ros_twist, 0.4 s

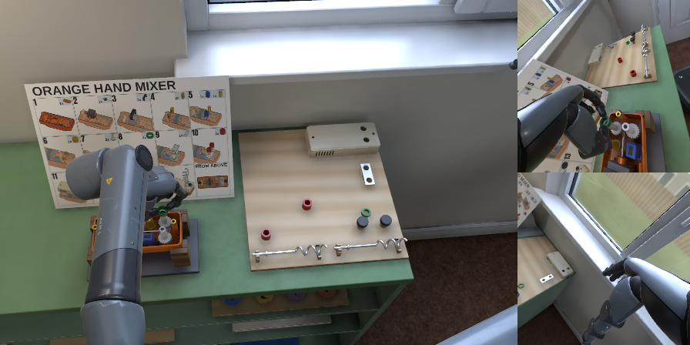R 421 -331 405, 0 0 -100, 100 0 0, 96, tips 17 -13 122, 29 106 123, 6 107 125, -18 107 121. L 587 350 143, -4 9 -99, -32 94 10, 6, tips 17 -31 107, 25 -62 108, 6 -45 64, -14 -43 57. Camera 104 381 1011, 48 -24 -84, -41 -91 4

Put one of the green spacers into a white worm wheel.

right_twist: {linear: {x: 0.000, y: 0.000, z: 0.000}, angular: {x: 0.00, y: 0.00, z: 0.00}}
right_gripper: {position: 0.096}
right_thumb: {thumb_x: 0.000, thumb_y: 0.000, thumb_z: 0.000}
right_index: {index_x: 0.000, index_y: 0.000, index_z: 0.000}
right_middle: {middle_x: 0.000, middle_y: 0.000, middle_z: 0.000}
right_ring: {ring_x: 0.000, ring_y: 0.000, ring_z: 0.000}
left_twist: {linear: {x: 0.001, y: 0.000, z: -0.008}, angular: {x: -0.02, y: 0.00, z: 0.00}}
left_gripper: {position: 0.000}
left_thumb: {thumb_x: 0.000, thumb_y: 0.000, thumb_z: 0.000}
left_index: {index_x: 0.000, index_y: 0.000, index_z: 0.000}
left_middle: {middle_x: 0.000, middle_y: 0.000, middle_z: 0.000}
left_ring: {ring_x: 0.000, ring_y: 0.000, ring_z: 0.000}
